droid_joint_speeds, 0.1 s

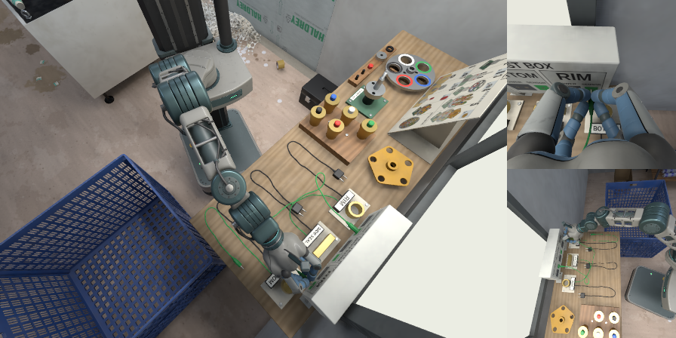R joints 35 -38 50 66 -15 16 126, 870 22 153, 69 28 -66, -17 -83 -53, 14, tips 0 -15 155, 12 0 153, 0 18 157, -19 0 157. Torso joints 567. Base. Camera 798 -79 834, -36 14 -92, 41 91 -2

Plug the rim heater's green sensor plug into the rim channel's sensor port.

[-0.03, 0.03, 0.04, -0.05, -0.01, 0.02, 0.00, 1.00, 0.000, 0.000, 0.000, 0.000, 0.000, 0.000, 0.000, 0.000, 0.000, 0.000, 0.000, 0.000, 0.000, 0.000, 0.000, 0.00]
